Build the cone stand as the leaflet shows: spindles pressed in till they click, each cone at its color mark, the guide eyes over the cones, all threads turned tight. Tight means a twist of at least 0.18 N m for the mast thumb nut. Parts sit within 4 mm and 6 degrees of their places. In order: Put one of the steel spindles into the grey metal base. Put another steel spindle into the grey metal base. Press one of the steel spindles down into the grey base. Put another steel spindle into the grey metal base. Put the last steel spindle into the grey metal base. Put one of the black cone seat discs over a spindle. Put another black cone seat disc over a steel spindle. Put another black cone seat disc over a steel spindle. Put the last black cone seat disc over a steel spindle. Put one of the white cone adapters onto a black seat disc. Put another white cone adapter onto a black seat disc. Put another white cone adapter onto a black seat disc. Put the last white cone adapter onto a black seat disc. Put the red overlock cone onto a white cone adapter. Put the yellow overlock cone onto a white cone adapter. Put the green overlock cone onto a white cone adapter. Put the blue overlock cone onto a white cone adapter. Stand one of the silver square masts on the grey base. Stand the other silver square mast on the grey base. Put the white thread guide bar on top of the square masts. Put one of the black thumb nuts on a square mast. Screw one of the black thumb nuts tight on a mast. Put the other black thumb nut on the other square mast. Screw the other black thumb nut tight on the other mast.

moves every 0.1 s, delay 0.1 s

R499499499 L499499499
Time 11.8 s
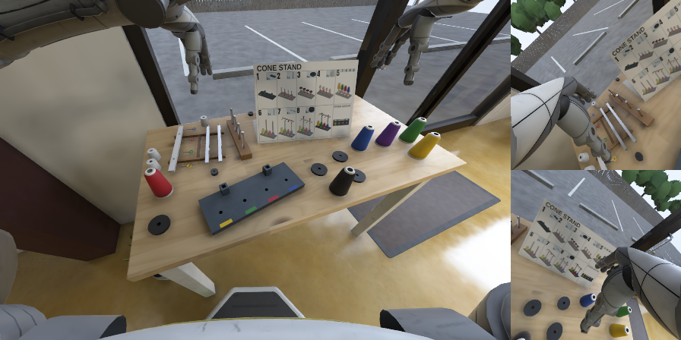C548 R586533360500600500499500600103t509490633i525612635m507613635r489613631e641528286 L470539362500600500501500400103t509510633i525388635m506387635r489387631e389516308

hold
Rr500489501
Rr499455493
Ri501500500r499437468
Rr500447443
Rr500476450
Rr501496473
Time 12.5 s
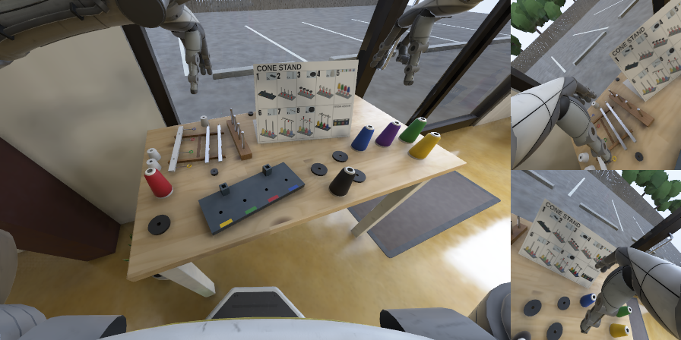C548 R586533360500600500499500600103t509490633i525612635m507613635r488555611e641528286 L470539362500600500501500400103t509510633i525388635m506387635r489387631e389516308

hold
Rt500502501i500499500r501500498
R491502502t501506501i500496501m500496500 L494494498500499500500
R479506507501498500500t501509501i500493500m500493500 L486486498500497500500
R466511512501497500500t502510500i500491500m500490500 L476477499500495500500
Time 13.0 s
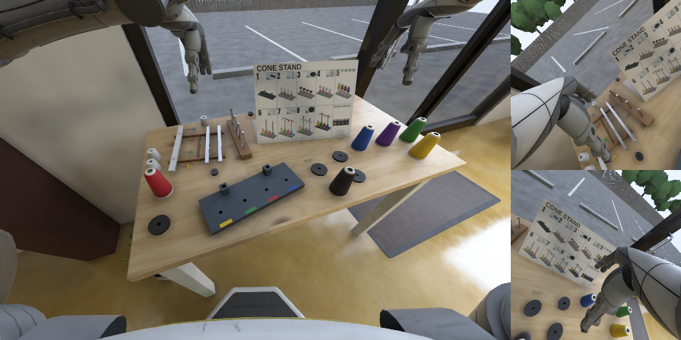C548 R584534361499600500499500600103t509492633i526610635m507612635r489543572e641528287 L469538362500600500502500400103t509510633i525388635m506387635r489387631e388515308

R456515516501497500500t501507500i500490500m500489500 L470471499500494500500
R451517518501496500500i500490500m500489500 L466468498500493500500
R451518519501496500500t500502499i500489500m500489500 L466466498500493500500
R451518518501496500500t501506500i500489500m500490500 L470469498500494500500e492486485
R452518518501496500500t501509500i500490500m500489500 L476475498501495500500e494482483
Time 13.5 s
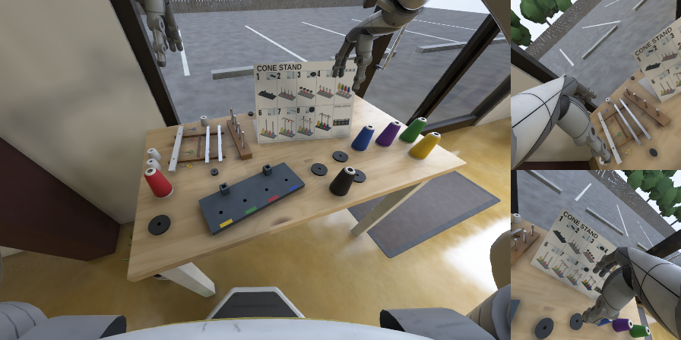C548 R562542370500600501492499600076t511502634i526594636m506595635r489543571e629532303 L454523362500600499513499401103t509510633i525388635m506387635r489387631e383509300

R452517519502496500500t502510500i500490500m500489500 L483482498501496500500e496486487
R452517519502496500500t502510500i500489500m500489500 L488487498500497500500
R451518519502496501500t502510500i500489500m500489500 L493492499
R452519519502496501500t502510500i500495500m500495500
R452518519502496501500t502510500i500495500m500495500e462511521
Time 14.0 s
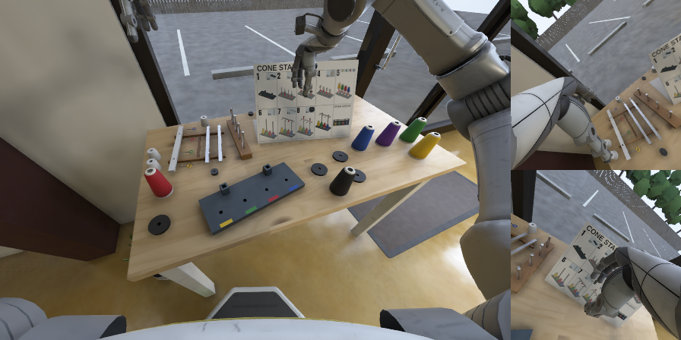C548 R536552381500600502485498599044t513517634i526577636m506578635r489543571e611536318 L445514362501600500520500402103t509510633i525388635m506387635r489387631e381503294

R452517519502496501500i500499500m500499500e459512520
R452518519502496501500t500507499i499493499m500494499r500500499e458512518
R452518520502496501500t500500499i500499500m500498500r500501500
R453517519502496500500t500502500
R453518519502496500500t500506499i500498499m500498499r500500499
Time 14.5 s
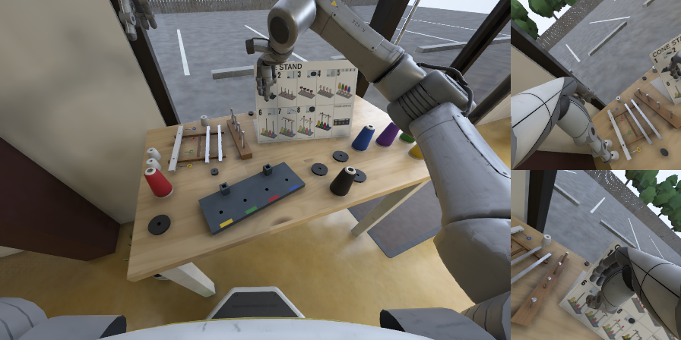C548 R509563392499600503477497597026t515528634i525570635m506571635r489543571e589540328 L445513362500600500520500402103t509510633i525388635m506387635r489387631e381503294

R453519519502496501500t501517496i499492497m500493497r500500497
R454520519502496501500t500499500i500501500m500501500r500499500
R464523515502496501500t499495501 L501499498
R479527509502497501500t498492503r500500502e480519501
R492524504
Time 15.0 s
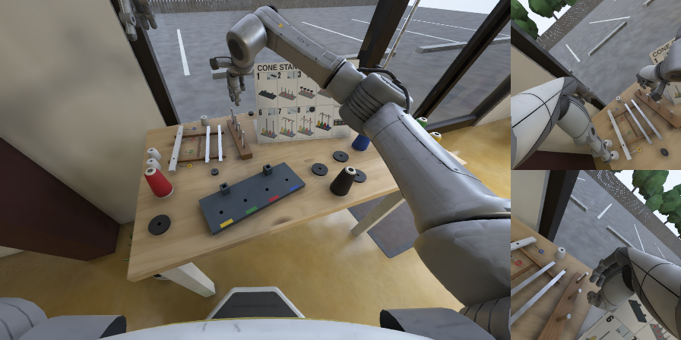C548 R485574403500600504470496595022t516532633i525570635m506570635r489543571e566543332 L445514361501600500520500402103t509510633i525388635m506387635r489387631e382503294

R499518501501499502500
R501510499
hold
hold
hold
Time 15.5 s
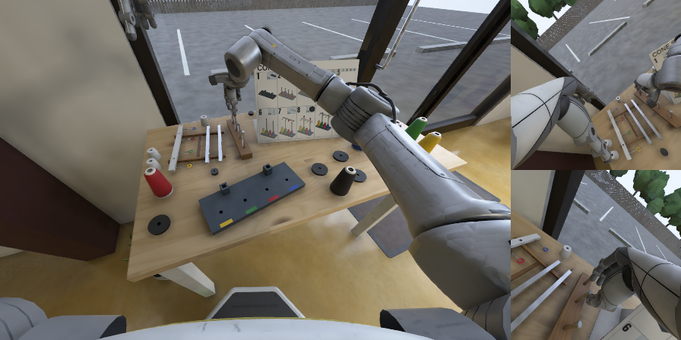C548 R482583404498600505468495595026t515529635i525572635m506572635r489543571e564549332 L445513361501600500519500402103t509510633i525388635m506387635r489387631e381502294

hold
hold
R502499499
R503498499 L503498498
hold
hold
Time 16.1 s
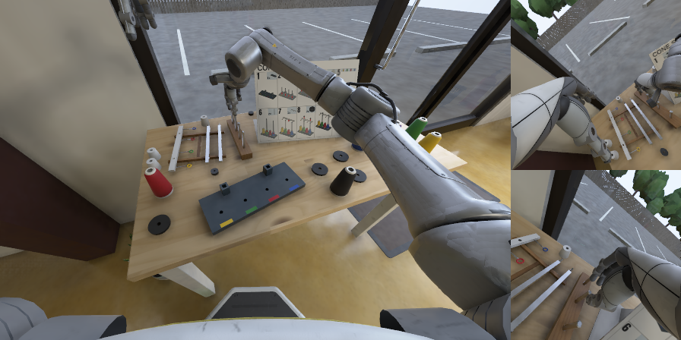C548 R482582404498600505468495595026t515529635i525572635m506572635r489543571e565549332 L445513361501600500519500402103t509510633i525388635m506387635r489387631e382502294

hold
R501505499
R502511499
R502516500
R502518500501500500500
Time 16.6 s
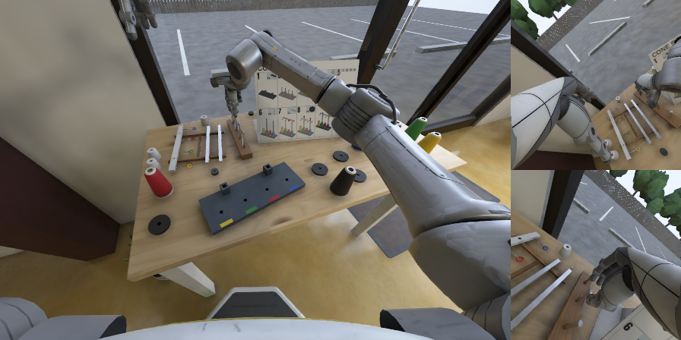C548 R483585404498600505468495595026t515529635i525572635m506572635r489543571e566550332 L445513361501600500519500402103t509510633i525388635m506387635r489387631e382502294

R502515499
R501510498
R501507498500500500500
R501504499
R501501499
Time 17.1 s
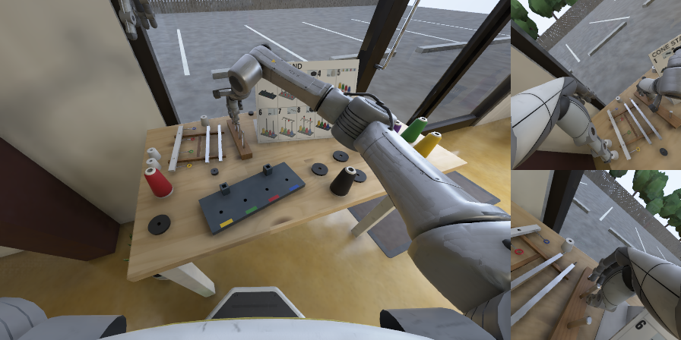C548 R483592404498600506468494595026t515529635i525572635m506572635r489543571e566554332 L445513361501600500519500402103t509510633i525388635m506387635r489387631e382502294

hold
hold
Rt501504499i500499500m500499500
R501499499t501507499i500496500m500496500
Rt501506500
Ri500495500m500496500
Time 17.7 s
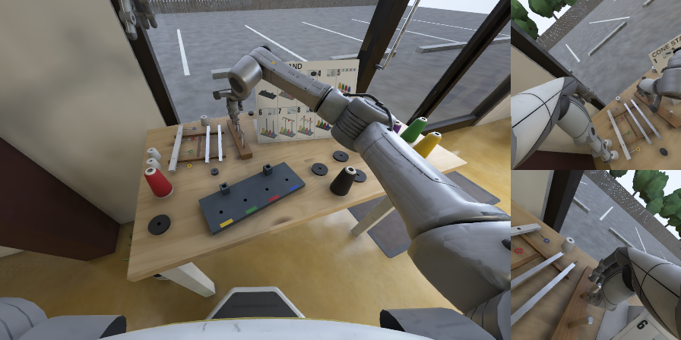C548 R483593404498600506468494595019t516534634i526569635m506569635r489543571e566554332 L445513361501600500519500402103t509510633i525388635m506387635r489387631e382502294

Rt500503500i500495500m500496500
Rt501504500i500495500m500496500
Rt501504500i500495500m500496500
Rt501504500i500495500m500496500
Rt501504500i500495500m500496500
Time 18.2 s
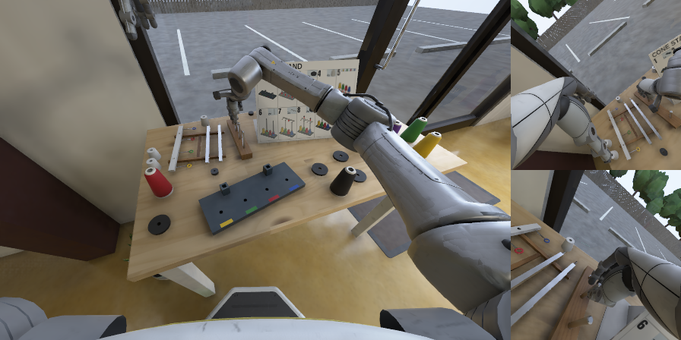C548 R483593404498600506468494595007t517540634i526562635m506563635r489543571e566554332 L445513361501600500519500402103t509510633i525388635m506387635r489387631e382502294

Rt501504500i500495500m500495500
Rt500500499i500498500m501500500
Rt500504498i499499499m500498499r500500499
Rt501509496i499498498m500497497r500500497
Rt501511496i499496498m499495497
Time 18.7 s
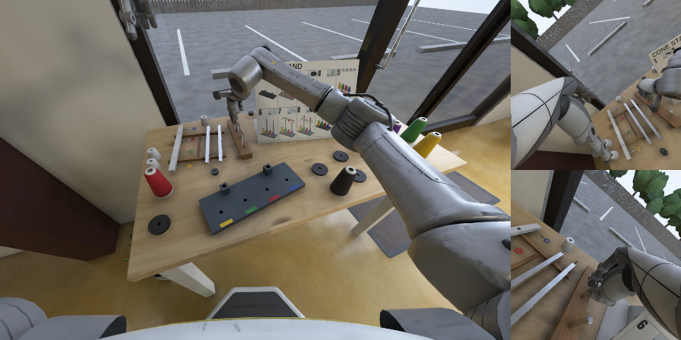C548 R483593404498600506468494595002t517541634i525558635m507561635r489544571e566554332 L445513361501600500519500402103t509510633i525388635m506387635r489387631e382502294

Rt500507498i499497499m500496498r500500497
Rt500506499r500500497
Rt500505499r500500497
Rt500506498i500498499r500500497
Rt500506498r500501497
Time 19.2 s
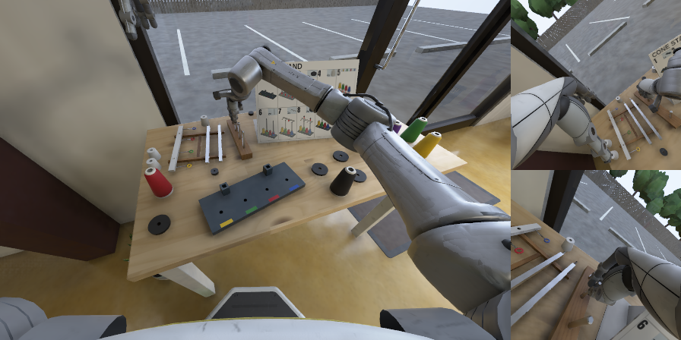C548 R483593404498600506468494595000t517543634i525557635m507561635r489544566e566554332 L445513361501600500519500402103t509510633i525388635m506387635r489387631e382502294

Rt500506498r500501497
Rt500506498r500501497
Rt500506498
Rt500506498r500501498
Rt499506498m500495498
Rt499506498r500502499
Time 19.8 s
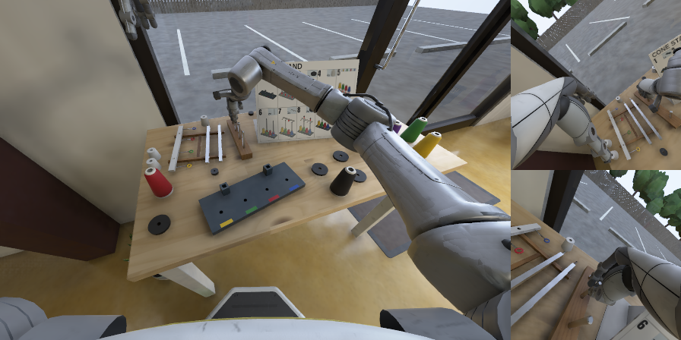C548 R483593404498600506468494595000t517543634i525557635m507561635r489545561e566554332 L445513361501600500519500402103t509510633i525388635m506387635r489387631e382502294

Rt499506498
Rt499506498
Rt499506498
Rt499506498
R500494498t499506498
R500486498t499506498
R501476497500501500500t499506498
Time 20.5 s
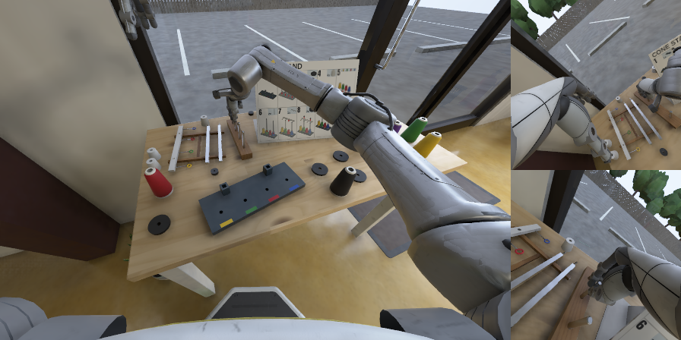C548 R483592404498600506468494595000t517543634i525557635m507561635r489547560e566554332 L445513361501600500519500402103t509510633i525388635m506387635r489387631e382502294

R500468495500504500500t499506498e494485501
R496466485500506500500t499506498e493485501
R491473471500508500500t499508497m499494497
R487482460500509500500t499509497i499497499m499493497
R484491452500510500500t499509497
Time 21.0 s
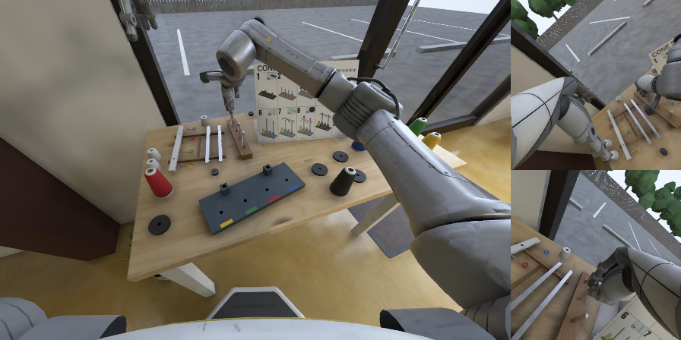C548 R481578398499600506476494597000t517543633i525557635m507561635r489547560e565547332 L445514361501600500519500402103t509510633i525388635m506387635r489387631e381503294

R483496449500510499500t499509497m500493497
R484499448499510499500t499509497e483499500 Le501501502
R486500448499510500500t499509497e482499500
R488500446499510500500t499509497e483485499
R493499446499510499500t499509497e483470498
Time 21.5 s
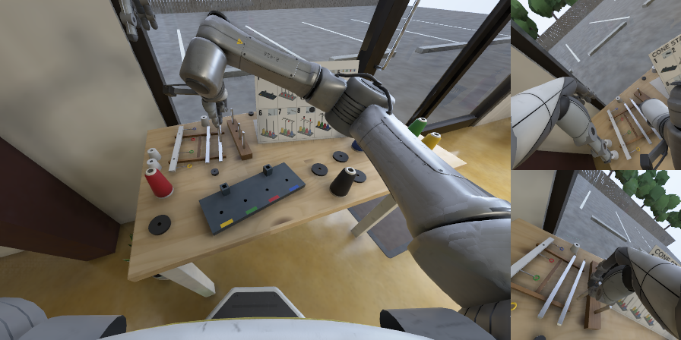C548 R472577371499600507495493600000t517544633i525557635m507561635r489547560e559544332 L445514361501600500519500402103t509510633i525388635m506387635r489387631e382503294

R497499446499510499500t499509497e484462496
R500499445499510499500t499509497e484459494
R505499445499510499500t499509497e484460492
R508499446498510499500t499509497e482459489
R511499447498511499500t499509497e483458487
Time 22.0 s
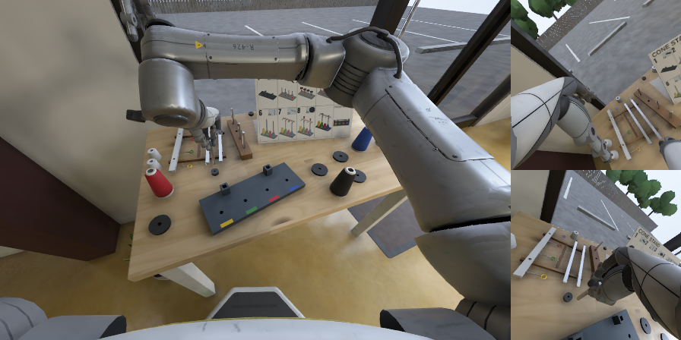C548 R471577340501600507515493599000t517544634i525557635m507561635r489547560e552524330 L445514361501600500519500402103t509510633i525388635m506387635r489387631e382502294

R513499447499511500500t499509497e481458484
R514500448499510499500t499509497e480458481
R514504452498509499500t498509497e478462479
R512511458498509499500t498509497e476471480
R509517469499508499500t498509497e477481484
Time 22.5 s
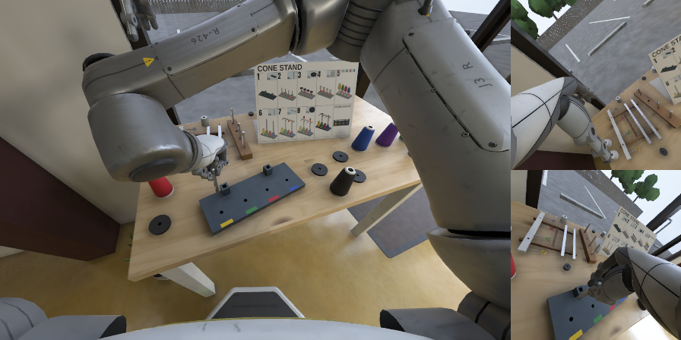C548 R477578313501600507533493594000t517544634i525557635m507561635r489547560e541501321 L446514362501600500519500402103t509510633i525388635m506387635r489387631e382503295

R505520484499506499500t498509496m499493496e481489488
R503517493t498509496e487496493
R502511498499502500500t498509497e494502499
R502506499t498509497e498504502
R501502499t498509497m500494497e500503502
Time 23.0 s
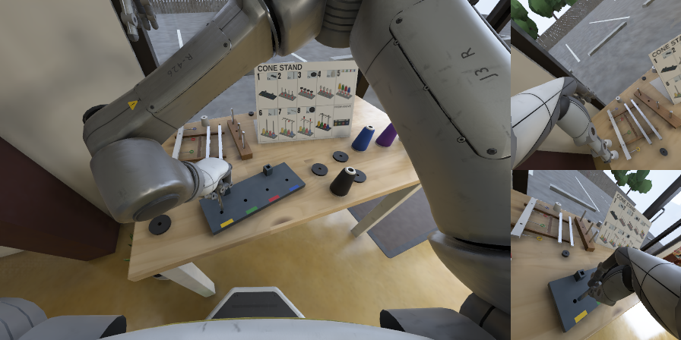C548 R479586307503600506540493591000t518544633i525557635m506560634r489547560e532496315 L446514362501600500519500402103t509510633i525388635m506387635r489387631e382503295

Rt498509497i500498500e501502501
Rt498509497
R501499499t498509497
R500500499t497509497
R498502498t497509497i499498499
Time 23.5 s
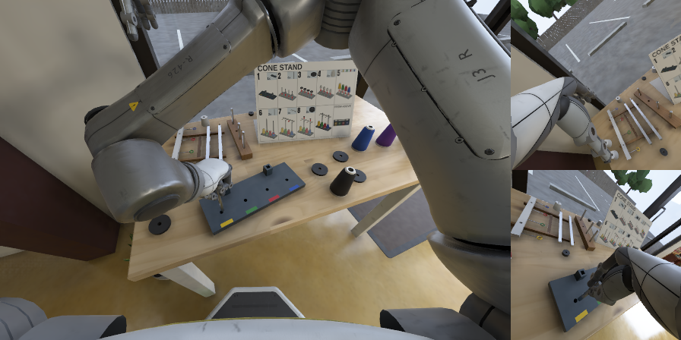C548 R479587307503600506541494591000t518544633i526557635m506560634r489547560e531496315 L446513362501600500519500402103t509510633i525388635m506387635r489387631e382503295

R498503498t497509497
R499503498t497509497m500493497
R499503499t497509497
R500503499t497508497
R501504499t497508497
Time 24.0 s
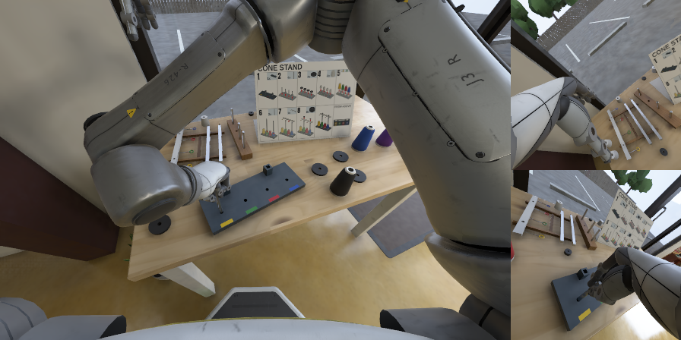C548 R477589307503600506541494591000t518544633i525557635m506561634r489547560e530497315 L446514362501600500519500402103t509510633i525388635m506387635r489387631e382503295

R501504499t496508497
R501503499t496508497
R502503499t496508497
R502502499t496508497
R502502499t496509497
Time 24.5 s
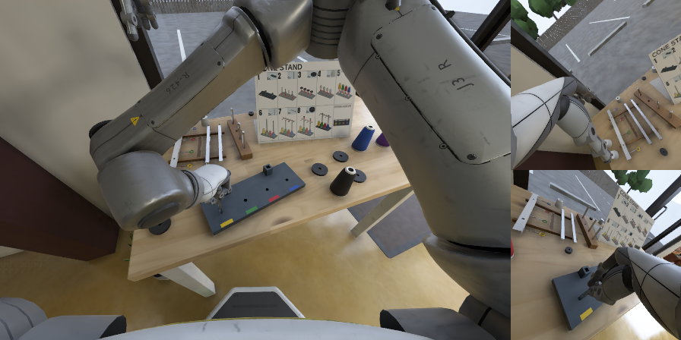C548 R478592307503600506541494591000t518544633i525557635m506561634r489547560e529499316 L446514362501600500519500402103t509510633i525388635m506387635r489387631e382502295

Rt496509497
R501500499t496508497
Rt496508497
Rt495508497
Rt495508497
Rt496514494i499495498m500490495
R501500499t497520491i498492497m500487494
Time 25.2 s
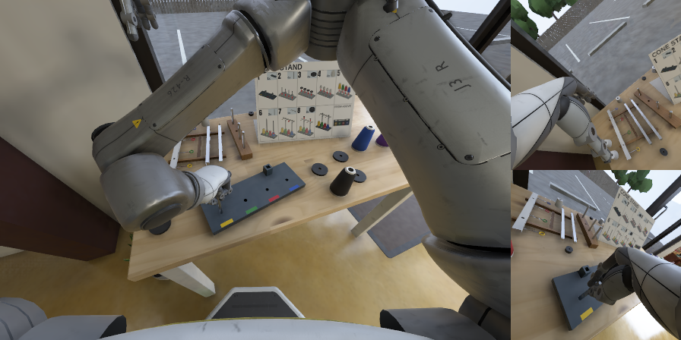C548 R478592307503600506541494591000t518544633i525557635m506561634r489547560e529499316 L446514362501600500519500402103t509510633i525388635m506387635r489387631e382503295

R501502499t497520491
R501503498t497519492m500486493
R501504498t502520491i498492496m500488495
R501504499t502521491
R501506499t502521491
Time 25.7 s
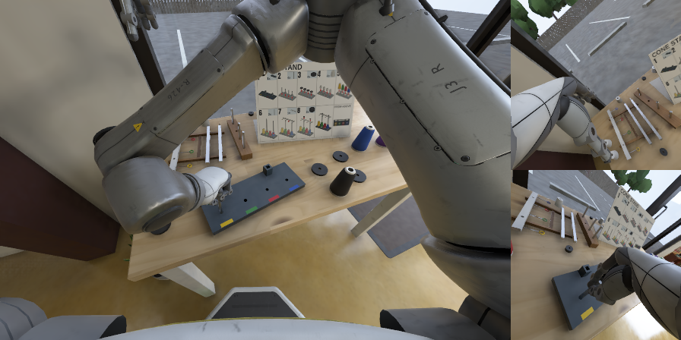C548 R478593307503600506541494591000t518546633i525555634m506561635r489547560e528500316 L446513362501600500519500402103t509510633i525388635m506387635r489387631e382503295

R501508499t502520491
R501509499t502520491
R501509500t502521491
R501511501t502521491
R501511501t502521491
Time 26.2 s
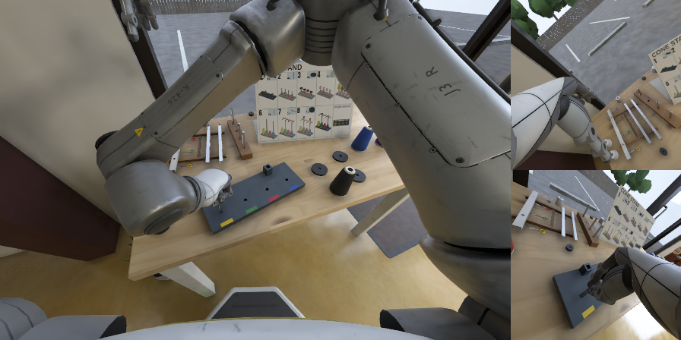C548 R478595307503600506541493591000t518546633i525555634m506559634r489547560e527501317 L446514362501600500519500402103t509510633i525388635m506387635r489387631e382503295

Rt502521491
Rt502521491
R501505502t502520491m500494497
Rt502520491
Rt502520491
R501504502t502518492i498493497m500495498r500499501
R501502502t500507497i499500499m500502500r500498504
R501501502t498493500i500508501m501509502r500497508
R501500502t498488502i501512502m501512503r500500507
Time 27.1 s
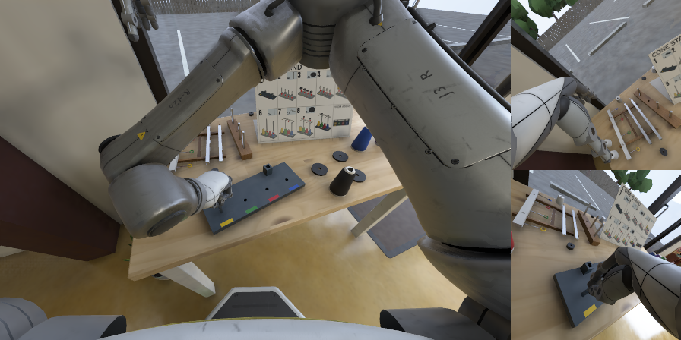C548 R478596306503600506540494591000t518546633i525555634m506555632r489546562e527502317 L446513362501600500519500402103t509510633i525388635m506387635r489387631e382503295

R501495502t498487502i501514502m501513504r500499506
R501485502t499492501i501515502m501514504r500499504
R502474504500498500500i500509501m501511503
R503463507500495500500i499500500m500501500
R505462516500493500500i500497500m500497499
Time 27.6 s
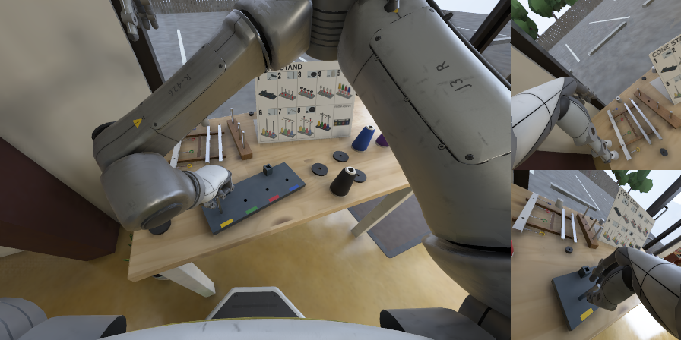C548 R478590307503600505540494592022t516533634i526571635m507571636r489543571e530498316 L446514362501600500519500402103t509510633i525388635m506387635r489387631e382502295

R508473531500492500500m500496499
R510486543500491500500t500501500i500498500
R511493548500491500500
R511495548500491500500
R510495547500490501500
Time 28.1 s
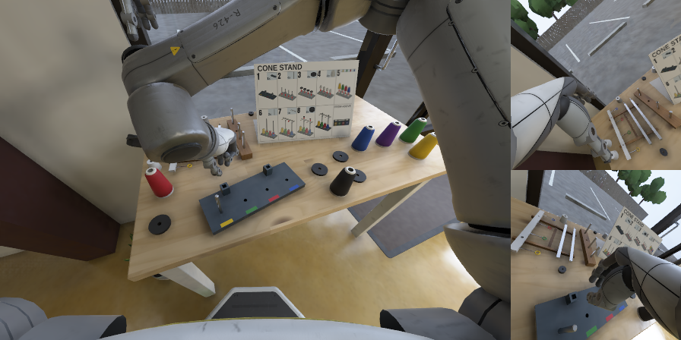C548 R482578325502600505525494597018t516534634i526568635m507568635r489543571e550493318 L446514362501600500519500402103t509510633i525388635m506387635r489387631e382503295

R510495547501490501500e533507506
R511496547501491501500e530508505
R511495548501491501500
R511496548500491501500
R511497548500491500500
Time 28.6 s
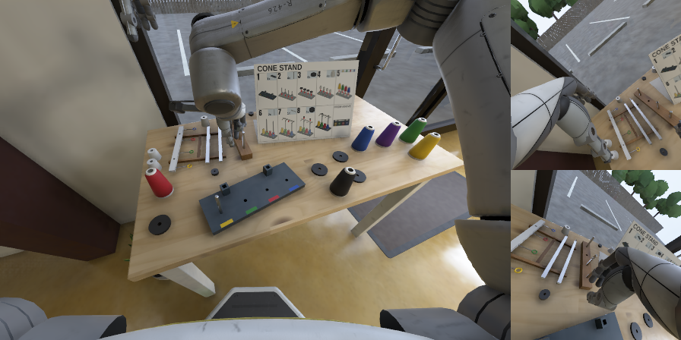C548 R486576349501600505509495599018t516534634i526567635m507568635r489543571e567497321 L445514361501600500519500402103t509510633i525388635m506387635r489387631e382503295

R511500548501491501500
R510506541501491501500
R508514529501493501500
R504518516501495501500
R502517505501497501500
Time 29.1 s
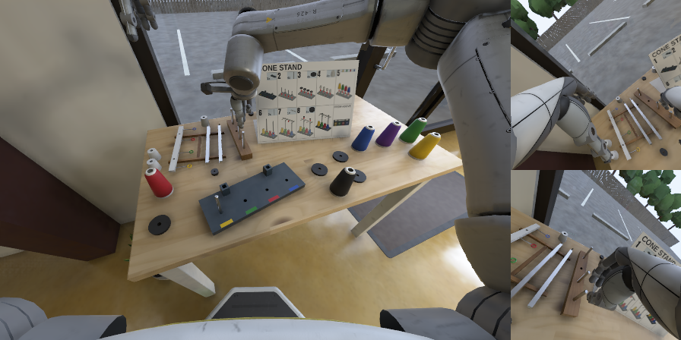C548 R492578374500600505491495600017t516534634i526567635m507568635r489543571e576506323 L445514361501600500519500402103t509510633i525388635m506387635r489387631e381503294

R500512499
hold
hold
R501499499
hold
R501502499
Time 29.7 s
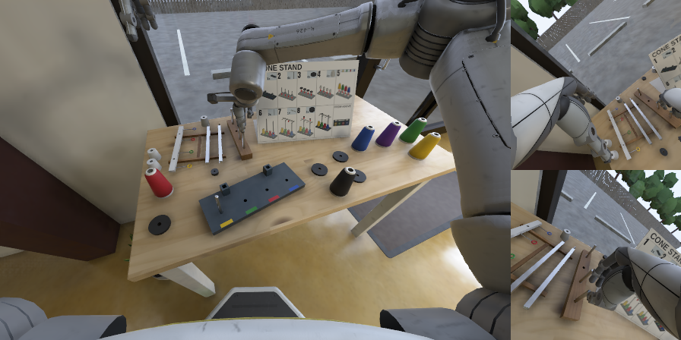C548 R492583376499600505489495599017t516534634i526567635m507568635r489543571e576509325 L445514361501600500519500402103t509510633i525388635m506387635r489387631e381503294

R502507499
R502513499
R501517499
R501517499
R501513499
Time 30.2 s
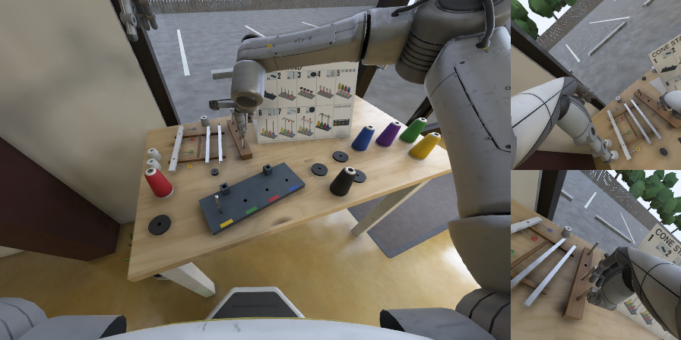C548 R492589376499600505489495599017t516534634i526567635m507568635r489543571e576512326 L445514361501600500519500402103t509510633i525388635m506387635r489387631e381503294

R501508499
R501505499
R501503499
hold
hold
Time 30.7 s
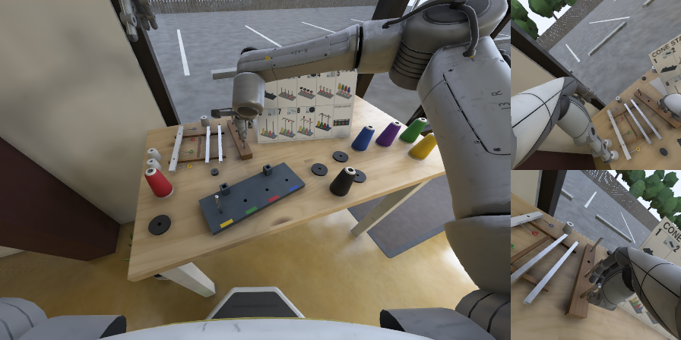C548 R492593376499600505489495599017t516534634i526567635m507568635r489543571e575514327 L445514361501600500519500402103t509510633i525388635m506387635r489387631e381503294

hold
Rt500502500i500497500m500497500
Rt501503500i500495500m500495500
Rt501503500i500495500m500495500
Rt501503500i500495500m500495500
Rt500503500i500495500m500495500
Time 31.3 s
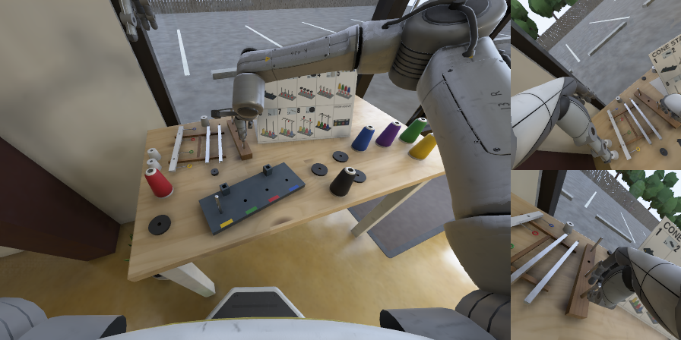C548 R492594376499600505489495599010t516537634i526563635m507563635r489543571e575514327 L445514361501600500519500402103t509510633i525388635m506387635r489387631e381503294

Rt500503501i500495500m500495500
Rt500503501i500494500m500495500
Rt500501499i500499499m500499499
Rt500506497i499498498m500498498r500500498
Rt501508497m499497498r500500497
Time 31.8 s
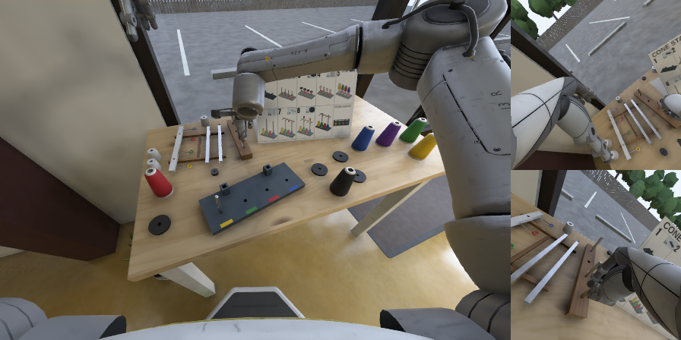C548 R492594376499600505489495599002t516539635i526557636m507558636r489543571e575514327 L445514361501600500519500402103t509510633i525388635m506387635r489387631e381503294

R501499499500499500500t501508497i499498499r500500497
Rt500507498i499497499r500500497
Rt500506498i499496499m500496498r500500497
Rt500506498r500500497
Rt500506498r500501497
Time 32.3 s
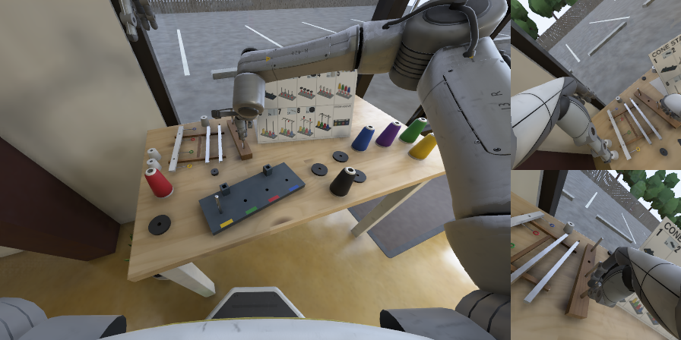C548 R492594376499600505488495599001t517541633i525557635m506558635r489543567e576514327 L445514361501600500519500402103t509510633i525388635m506387635r489387631e381503294

hold
Rt500507498r500501497
R501495499
R501487499
R501477497500502500500t500507498r500501498
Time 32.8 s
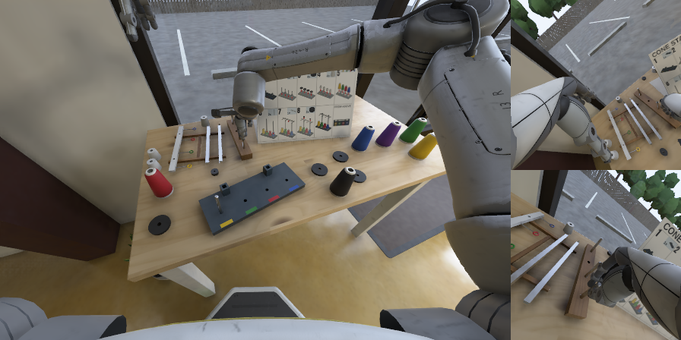C548 R492593376499600505488495599000t517541634i525557635m506558635r489545562e576514327 L445514361501600500519500402103t509510633i525388635m506387635r489387631e381503294

R501468492500506500500
R502467482501510500500t501508497m500496498r500502499
R503476466500513500500t501509497i499495498m500495498e492475491
R504486453500514500500t501511496
R504493446500515499500t501510497
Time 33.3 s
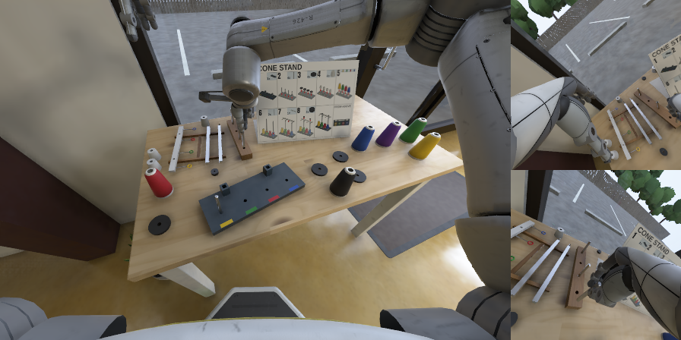C548 R493579366499600506504494600000t517541633i525557635m507558635r489547560e575504323 L445514361501600500519500402103t509510633i525388635m506387635r489387631e381503294

R505496444499516499500t501510496m500494497
R505497443499516499500t501510497
R504498443499516499500
R504498444499516499500
R504502446499516499500e471492495
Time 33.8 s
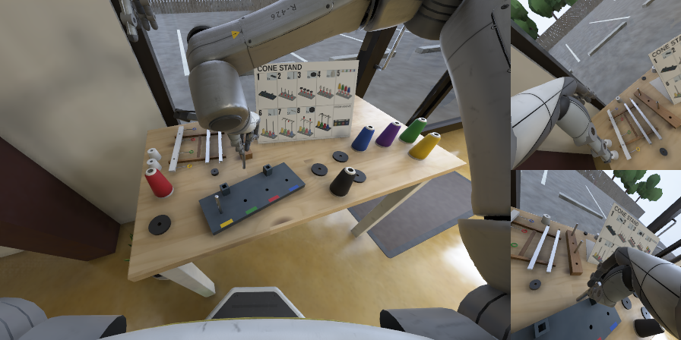C548 R495577339501600506530494595000t517541633i526556635m507558635r489547560e566494319 L445514361501600500519500402103t509510633i525388635m506387635r489387631e381503294

R504509452499514499500
R504515464499512499500
R503519479499509499500
R501519491499506499500
R501514497499503500500t501508498i499496499m499495498
